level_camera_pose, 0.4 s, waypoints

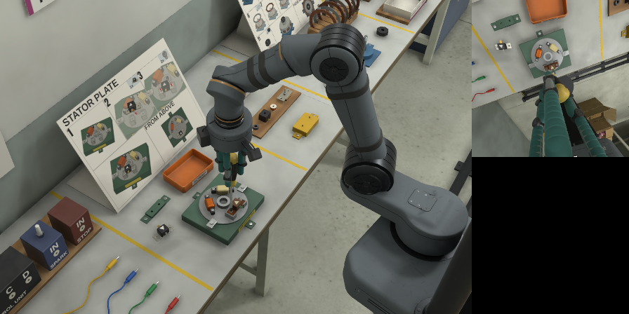R -7 1069 935, 1 100 9, 16 -9 98, 37. Base. Camera 1274, 0 73 68, 100 -1 0
R498767484501600509516491598037 B500500500

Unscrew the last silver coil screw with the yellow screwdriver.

R499767483493600506432491573022
